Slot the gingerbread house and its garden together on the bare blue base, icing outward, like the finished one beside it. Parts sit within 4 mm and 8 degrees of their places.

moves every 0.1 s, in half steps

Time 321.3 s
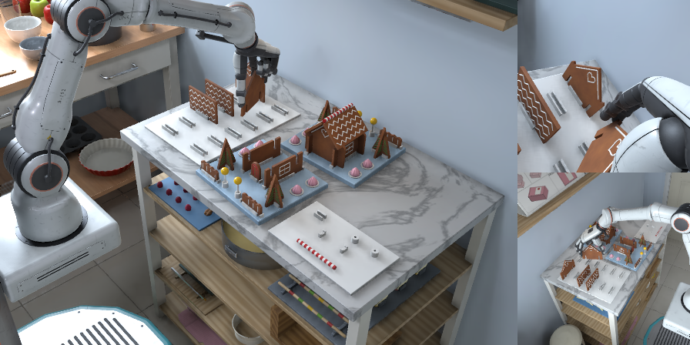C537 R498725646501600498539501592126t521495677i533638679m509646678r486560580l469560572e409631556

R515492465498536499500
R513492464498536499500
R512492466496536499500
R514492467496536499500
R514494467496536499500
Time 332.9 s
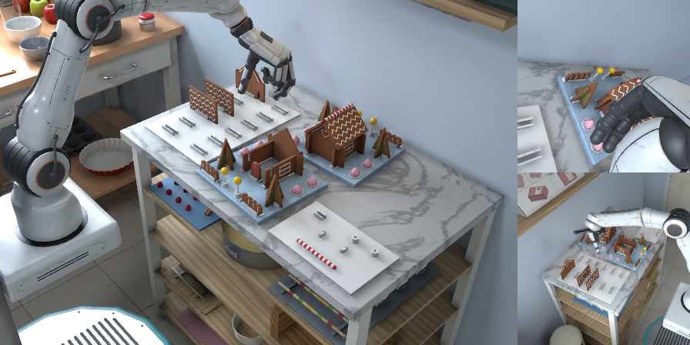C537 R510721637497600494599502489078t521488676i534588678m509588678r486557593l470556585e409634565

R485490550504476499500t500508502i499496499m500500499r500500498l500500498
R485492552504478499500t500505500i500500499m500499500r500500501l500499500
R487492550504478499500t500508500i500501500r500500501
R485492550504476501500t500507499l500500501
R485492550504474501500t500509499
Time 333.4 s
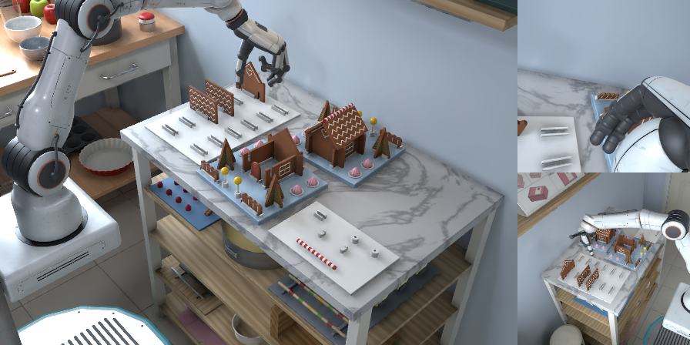C537 R506719652498600496599502512067t522498677i534587678m509587678r486557594l470555584e408635568

R487492550504476499500t500509499
R487492550504476499500t500511500
R485492550504476499500t500513500
R485494550504476499500t500516500
R485492550504476499500t500517500
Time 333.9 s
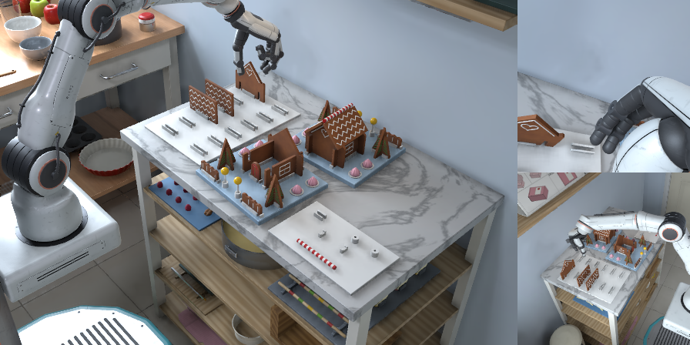C537 R502717665500600497595501532052t522514677i534587678m509587678r486557594l469556585e409637571

R486492548504476501500t500517500
R487490550504476501500t500516500
R487494550504476499500t500514500
R486494548504476499500t499513500
R486494546504478501500t500502500i500498500m500499500r500500499
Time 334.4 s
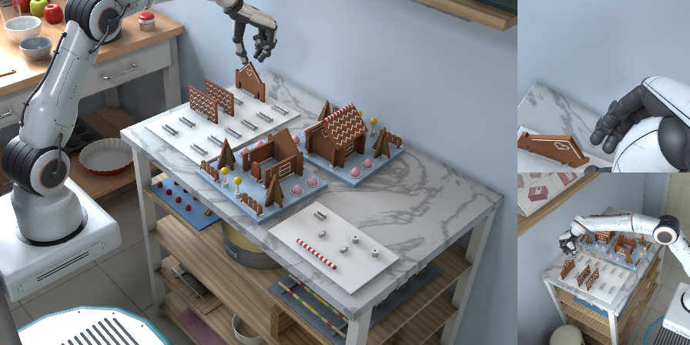C537 R498716681500600499583500555025t522540677i534587678m509587678r486557594l469556585e411641576

R489496545504480501500t500504499i500497499m500497499r500500497l501500498
R491502537502482499500t500504500i500500499m501500500r499500500l501500500
R492504527502486499500t500505499i500500499m500499499
R495506515504492501500t500507499i500499500m500498500r500500498l500500498
R498508506502496501500t499500500i500502501m500501500r500500501l500500501
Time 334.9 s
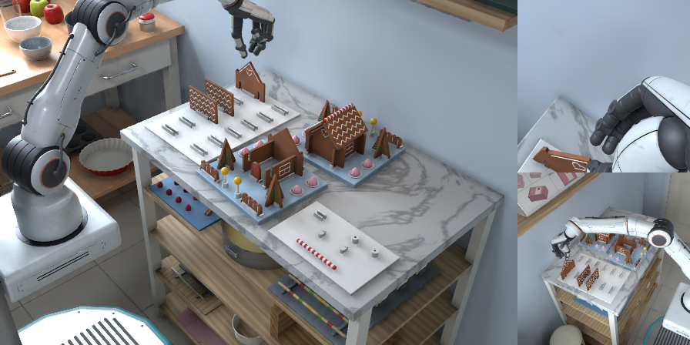C537 R495716690501600500574499567018t522546676i534586677m509585677r485557594l470555584e413645580

R500506500502498501500t500502500i500501500m500499500r500500499l500500499
Rt500498501i500502501m500502501r500500502l500500502
hold
hold
R502510494m500501500
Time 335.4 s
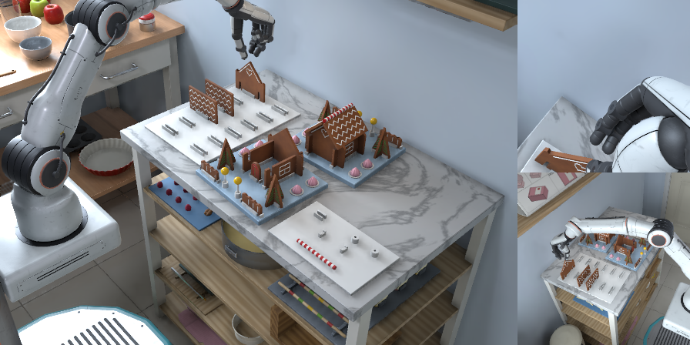C537 R495717691500600501573499568019t521546677i534587678m509586678r486557594l469555585e413645580

R504524493
R502534492
R501534496
R499534498
R499534498
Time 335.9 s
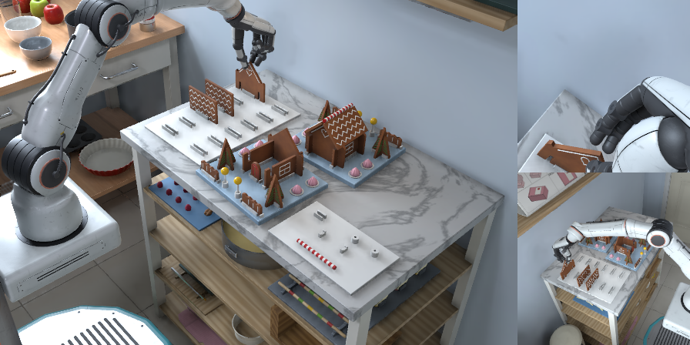C537 R496726690500600501573499568020t521546677i534587678m509587678r486557594l469555585e414646581

R499530498
R499524498
R499510498
R499502498
hold
hold
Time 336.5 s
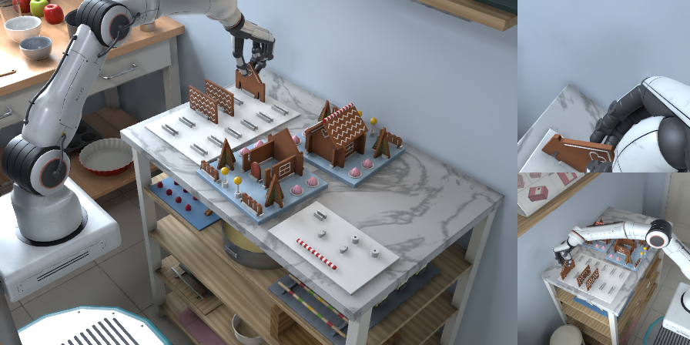C537 R496732691500600501573499568020t521546677i534587678m509587678r486557594l469555585e414647582

Rt500506500i500494500m500495500
hold
Ri500493500m500495500
Rt500505500i500493500m500494500
Rt500505500i500493500m500495500
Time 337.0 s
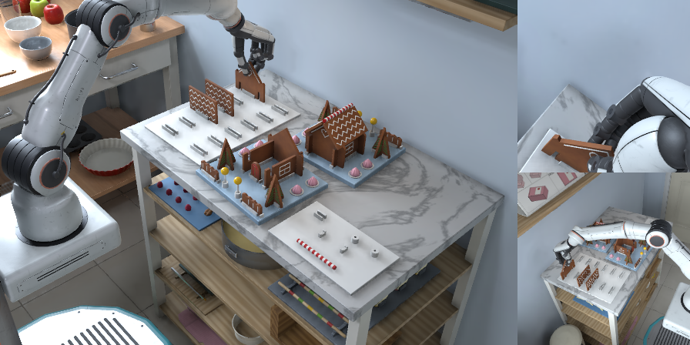C537 R496732691500600501573499568005t522553677i534579679m509579678r486557594l469555585e414647582

Rt500505500i500494499m500494500
Rt500503499i499496499m500499499
Rt500508497i499495498m499497498r500500498l501500498
Rt501513495i498493497m499496497r500500496l501501496
Rt501515495m499494497r500500496
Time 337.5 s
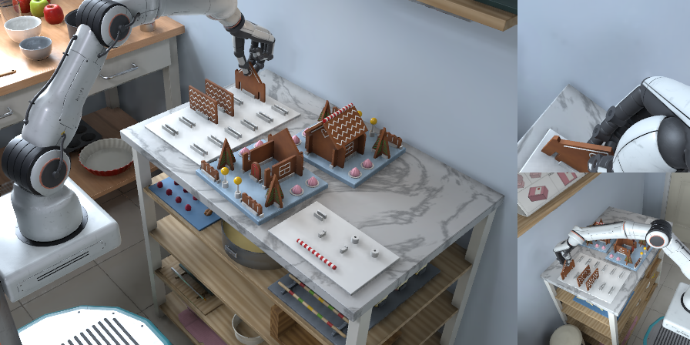C537 R496732691500600501573499568002t521554677i534577679m509578678r486557591l470556582e414647582

R499492498i498493497r500500496l501501496
R499480498t501513496r500500496l501501497
R499464496r500501496l501501497
R500452494r500501496l500501497
R501444475
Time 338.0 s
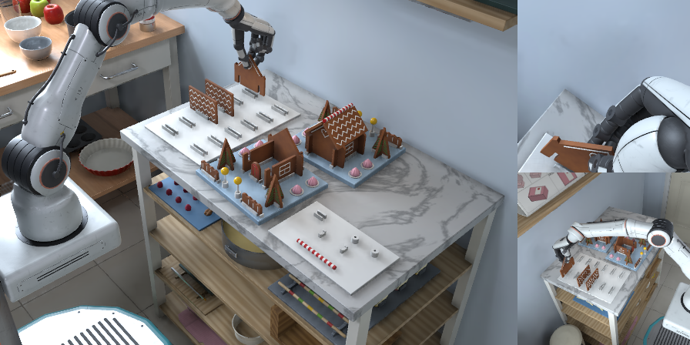C537 R496724690500600501573499568002t521554677i534577678m508578678r486558585l470558577e414646580

R503438449t502513496r500501496l500501497
R504442424500502500500
R505454407r500501496l500501497
R505470399
R504478395r499502498l500501498
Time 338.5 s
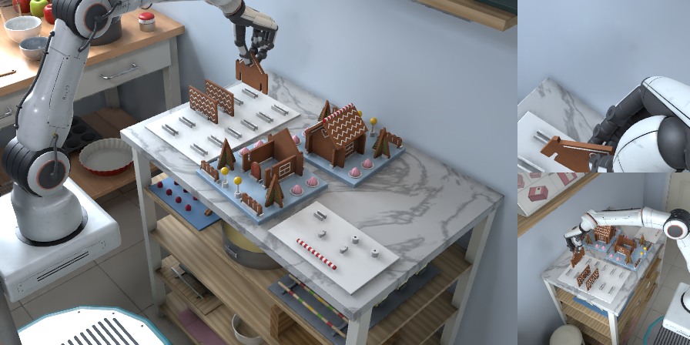C537 R497712667501600502574498567002t521554677i534577678m508578678r486559581l469559573e407634566

R504482395498502501500
R504484395
R504486395
R505484393499502504500
R506484395
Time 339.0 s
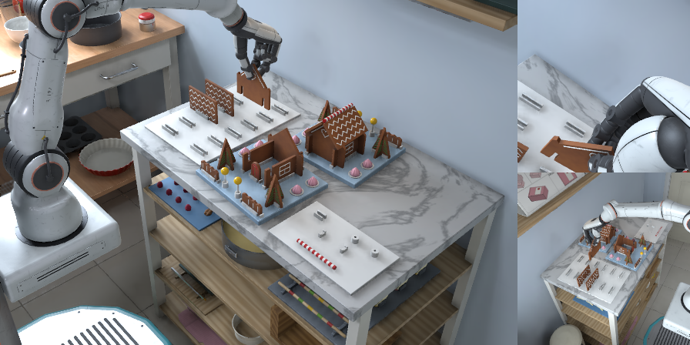C537 R499708639500600502575498566002t521554677i534577678m508578678r486560580l469560572e399626549

R505486397
R504486395
R504484397498502501500
R504484397
R504484395
